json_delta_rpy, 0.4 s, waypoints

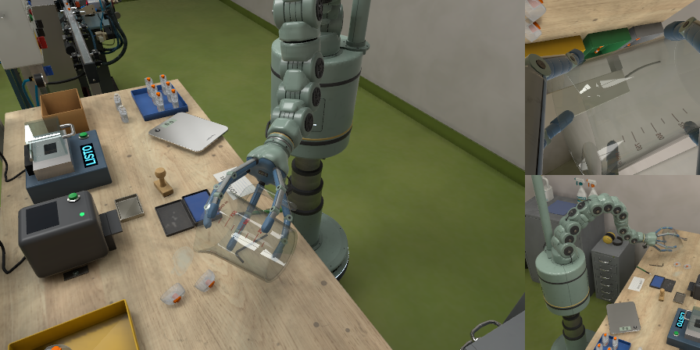R 752 8 165, 94 -13 -31, 33 21 92, 134, tips 0 -61 199, 87 -28 190, 55 76 189, -38 52 198, -51 -16 191. Camera 1199 212 677, -75 -25 -62, -31 95 0

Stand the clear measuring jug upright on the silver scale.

{"arm": {"position": {"x": -78.4, "y": -60.2, "z": 35.9}, "rotation": {"roll": -20.8, "pitch": 2.1, "yaw": -17.1}, "grip": 0.66, "thumb": {"thumb_x": 0.0, "thumb_y": 29.6, "thumb_z": -1.9}, "index": {"index_x": -13.8, "index_y": 4.6, "index_z": 3.0}, "middle": {"middle_x": -7.3, "middle_y": -9.4, "middle_z": 2.5}, "ring": {"ring_x": 15.6, "ring_y": -21.8, "ring_z": -1.1}, "little": {"little_x": -0.1, "little_y": 0.3, "little_z": -0.1}}}
